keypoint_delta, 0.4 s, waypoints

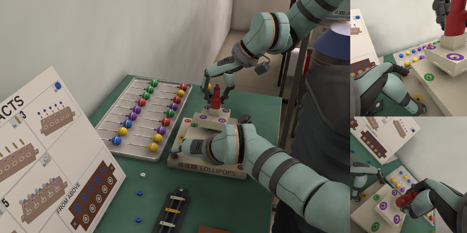R 107 448 784, 0 100 0, -96 0 27, 12, tips 11 26 103, 19 54 105, 4 47 103. L 62 563 705, 13 84 53, 96 4 -28, 81, tips 13 7 102, 20 -88 105, 5 -90 105. Base. Camera 1398, 1 54 84, 100 -2 0

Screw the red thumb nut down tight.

R499500496507500501495500497t501497500i500502500m500503500 L501504500495501501503501498t497498500i500500500m499502501 B500500500
